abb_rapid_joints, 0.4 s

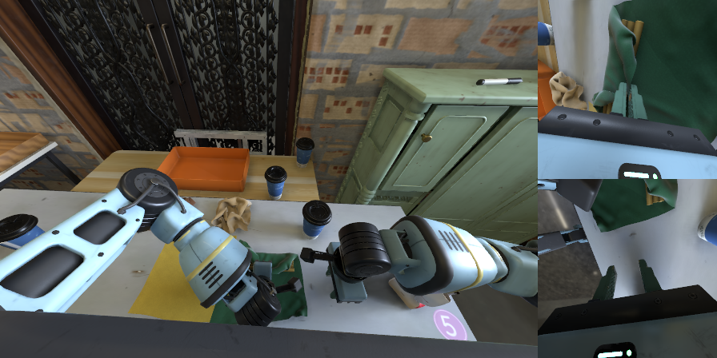R joints 79 43 -85 134 63 -94 -3, 304 -153 114, 0 -1 -100, 100 4 0, 40. L joints 97 5 -130 118 28 -85 44, 348 29 27, 57 -1 -82, -82 0 -57, 6. Torso joints 460. Base. Head 3 45. Camera 161 4 630, 71 4 -71, 5 -100 0
T_ROB_R: MoveAbsJ [78.9,43.3,-84.9,134.0,62.8,-93.9,-3.4], vmax, fine, tool0;
T_ROB_R: g_MoveTo 39.6;
T_ROB_L: MoveAbsJ [96.7,5.1,-129.9,117.7,28.1,-84.9,43.7], vmax, fine, tool0;
T_ROB_L: g_MoveTo 6.3;
Set_torso [460.4];
Set_base [0.0,0.0,0.0];
Set_head [3.1,45.0];

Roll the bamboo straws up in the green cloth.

T_ROB_L: g_MoveTo 12.3;
